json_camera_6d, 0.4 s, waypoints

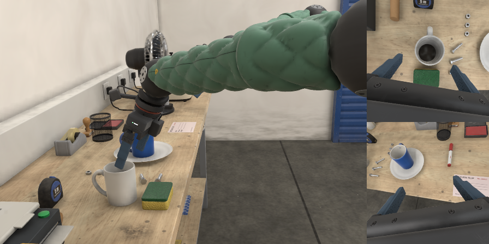R 36 -114 1335, -65 75 7, -20 -26 94, 110. L -129 79 897, -36 85 37, 29 -28 91, 110. Camera 454, -5 -96 -28
{"right": {"position": [0.036, -0.114, 1.335], "rotation": [-0.729, -0.603, -0.323, -0.202, -0.262, 0.944], "gripper": 0.110}, "left": {"position": [-0.129, 0.079, 0.897], "rotation": [-0.886, -0.439, 0.149, 0.292, -0.278, 0.915], "gripper": 0.110}}

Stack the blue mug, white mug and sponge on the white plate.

{"right": {"position": [0.036, -0.114, 1.335], "rotation": [-0.729, -0.602, -0.325, -0.202, -0.264, 0.943], "gripper": 0.110}, "left": {"position": [-0.163, 0.123, 0.923], "rotation": [-0.887, -0.438, 0.146, 0.292, -0.286, 0.913], "gripper": 0.110}}
